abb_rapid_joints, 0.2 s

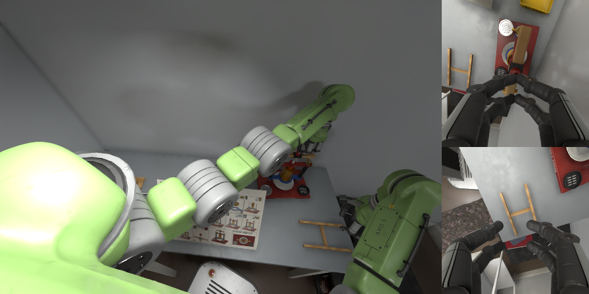R joints 11 -26 88 52 117 151 102, 456 -269 239, 0 0 -100, 100 9 0, 34, tips 18 -25 147, 18 25 147, -18 26 147, -18 -25 147. L joints -24 65 13 23 43 -125 -75, 656 -62 302, 2 0 -100, 80 60 1, 0, tips 18 7 146, 18 -4 144, -18 -6 146, -18 5 146. Torso joints 812. Base. Head 28 50. Camera 95 35 855, 57 30 -77, 47 -88 0
T_ROB_R: MoveAbsJ [10.6,-26.2,88.1,51.8,117.5,150.8,102.0], vmax, fine, tool0;
T_ROB_R: g_MoveTo 34.1;
T_ROB_R: Set_thumb [18.3,-25.3,146.6];
T_ROB_R: Set_index [18.4,24.8,146.8];
T_ROB_R: Set_middle [-18.4,25.7,146.6];
T_ROB_R: Set_ring [-18.4,-25.2,146.8];
T_ROB_L: MoveAbsJ [-24.2,65.1,13.3,22.6,43.4,-124.9,-75.0], vmax, fine, tool0;
T_ROB_L: g_MoveTo 0.0;
T_ROB_L: Set_thumb [18.5,6.7,145.7];
T_ROB_L: Set_index [18.4,-4.5,144.4];
T_ROB_L: Set_middle [-18.4,-6.2,146.3];
T_ROB_L: Set_ring [-18.4,5.4,146.4];
Set_torso [812.3];
Set_base [0.0,0.0,0.0];
Set_head [27.9,50.2];

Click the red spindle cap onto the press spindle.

T_ROB_R: MoveAbsJ [10.6,-25.4,88.0,51.0,117.3,151.0,101.9], vmax, fine, tool0;
T_ROB_R: g_MoveTo 34.0;
T_ROB_R: Set_thumb [18.3,-24.7,146.6];
T_ROB_R: Set_index [18.4,24.7,146.7];
T_ROB_R: Set_middle [-18.4,25.5,146.6];
T_ROB_R: Set_ring [-18.4,-25.1,146.7];
T_ROB_L: MoveAbsJ [-24.0,65.3,10.5,22.8,42.5,-122.0,-76.9], vmax, fine, tool0;
T_ROB_L: g_MoveTo 0.4;
T_ROB_L: Set_thumb [18.5,0.7,143.9];
T_ROB_L: Set_index [18.4,3.6,142.4];
T_ROB_L: Set_middle [-18.4,2.6,142.2];
T_ROB_L: Set_ring [-18.4,-3.4,142.2];
Set_torso [811.0];
Set_head [27.8,50.1];
